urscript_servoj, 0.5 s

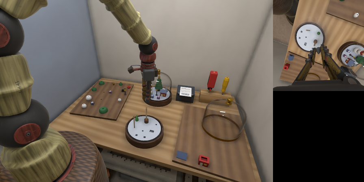R joints 28 7 33 98 1 42 39, 484 -241 200, 0 1 -100, 93 37 1, 19. Torso joints 285. Base. Camera -164 -379 668, 81 24 -54, 27 -96 -3
servoj([0.4969, 0.1256, 0.5799, 1.7084, 0.0182, 0.7283, 0.6800])
rq_move(219)
set_torso([0.285])
set_base([0.000, 0.000, 0.0000])

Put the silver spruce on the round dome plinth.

servoj([0.6178, 0.2464, 0.6428, 1.6586, 0.0063, 0.5932, 0.5936])
rq_move(237)
set_base([0.000, 0.000, 0.0001])
